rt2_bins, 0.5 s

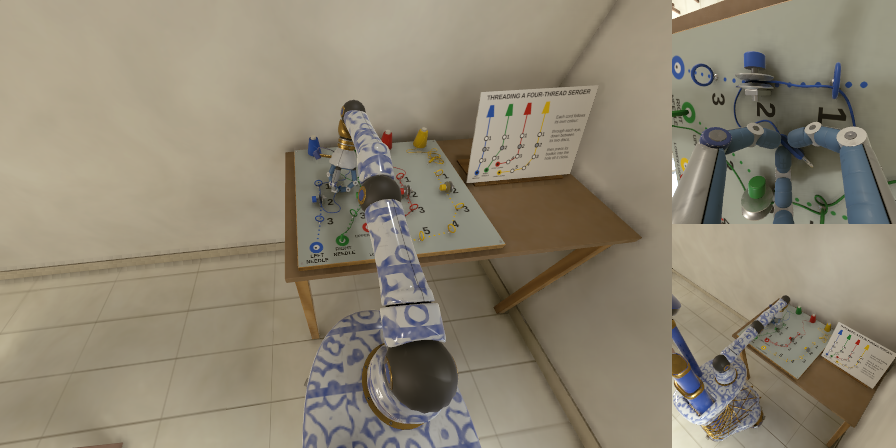R 625 68 796, -36 23 -90, 78 -45 -43, 10, tips 0 -13 131, 12 6 132, -11 6 132. Base. Head -6 51. Camera 15 142 1384, 62 -7 -78, -11 -99 0

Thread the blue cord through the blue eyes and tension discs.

0 128 128 125 128 128 128 241 128 128 128 128 128 128 128 128 128 128 128 128 128 128
